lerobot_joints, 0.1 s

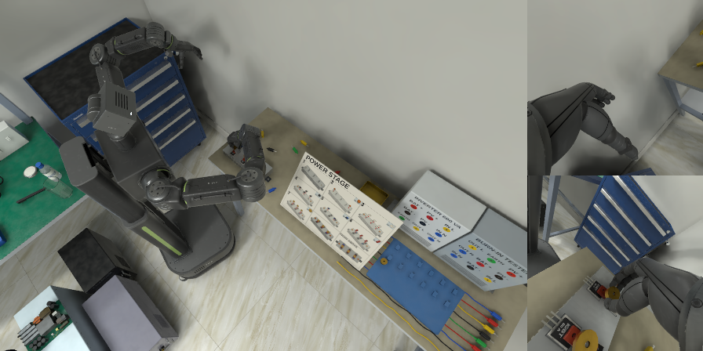R joints 96 35 -110 104 123 -48 -58, 429 -31 68, 0 0 -100, -32 95 0, 18, tips 13 25 103, 18 56 104, 3 57 104, -10 54 103, -24 56 92. L joints 147 78 -117 119 90 -81 40, 448 331 313, 0 0 -100, -100 0 0, 81, tips 13 10 103, 18 -89 104, 3 -90 105, -11 -90 102, -24 -88 86. Torso joints 673. Base. Camera 183 -783 1211, 21 42 -88, 83 -55 -7
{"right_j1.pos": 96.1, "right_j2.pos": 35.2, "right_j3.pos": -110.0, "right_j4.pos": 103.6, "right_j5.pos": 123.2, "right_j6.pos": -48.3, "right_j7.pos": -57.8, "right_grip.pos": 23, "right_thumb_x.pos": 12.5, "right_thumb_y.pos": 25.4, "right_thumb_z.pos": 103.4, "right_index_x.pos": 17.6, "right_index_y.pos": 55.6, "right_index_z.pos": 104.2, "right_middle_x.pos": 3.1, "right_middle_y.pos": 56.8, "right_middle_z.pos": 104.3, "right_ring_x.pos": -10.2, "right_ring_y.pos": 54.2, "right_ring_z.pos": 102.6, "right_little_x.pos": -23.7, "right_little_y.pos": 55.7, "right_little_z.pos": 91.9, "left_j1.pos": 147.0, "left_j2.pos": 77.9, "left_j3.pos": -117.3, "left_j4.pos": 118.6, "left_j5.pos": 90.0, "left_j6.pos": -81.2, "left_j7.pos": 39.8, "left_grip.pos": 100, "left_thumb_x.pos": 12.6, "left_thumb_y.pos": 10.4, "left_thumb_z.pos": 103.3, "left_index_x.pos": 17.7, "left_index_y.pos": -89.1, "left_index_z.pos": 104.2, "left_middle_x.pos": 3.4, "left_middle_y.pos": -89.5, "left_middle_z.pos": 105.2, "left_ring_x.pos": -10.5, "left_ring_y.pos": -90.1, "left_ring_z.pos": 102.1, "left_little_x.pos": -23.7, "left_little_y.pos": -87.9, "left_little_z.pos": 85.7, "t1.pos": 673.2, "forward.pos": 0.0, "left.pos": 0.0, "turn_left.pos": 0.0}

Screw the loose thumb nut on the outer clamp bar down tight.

{"right_j1.pos": 98.4, "right_j2.pos": 36.1, "right_j3.pos": -112.9, "right_j4.pos": 106.9, "right_j5.pos": 119.4, "right_j6.pos": -42.0, "right_j7.pos": -47.9, "right_grip.pos": 3, "right_thumb_x.pos": 16.6, "right_thumb_y.pos": 56.7, "right_thumb_z.pos": 88.3, "right_index_x.pos": 16.8, "right_index_y.pos": 38.6, "right_index_z.pos": 98.9, "right_middle_x.pos": 3.6, "right_middle_y.pos": 47.9, "right_middle_z.pos": 101.8, "right_ring_x.pos": -10.2, "right_ring_y.pos": 52.9, "right_ring_z.pos": 102.5, "right_little_x.pos": -23.6, "right_little_y.pos": 55.2, "right_little_z.pos": 91.8, "left_j1.pos": 146.9, "left_j2.pos": 77.9, "left_j3.pos": -117.3, "left_j4.pos": 118.6, "left_j5.pos": 89.9, "left_j6.pos": -81.2, "left_j7.pos": 39.7, "left_grip.pos": 100, "left_thumb_x.pos": 12.6, "left_thumb_y.pos": 10.4, "left_thumb_z.pos": 103.3, "left_index_x.pos": 17.7, "left_index_y.pos": -89.1, "left_index_z.pos": 104.2, "left_middle_x.pos": 3.4, "left_middle_y.pos": -89.5, "left_middle_z.pos": 105.2, "left_ring_x.pos": -10.5, "left_ring_y.pos": -90.1, "left_ring_z.pos": 102.1, "left_little_x.pos": -23.7, "left_little_y.pos": -87.9, "left_little_z.pos": 85.7, "t1.pos": 673.5, "forward.pos": 0.0, "left.pos": 0.0, "turn_left.pos": 0.0}
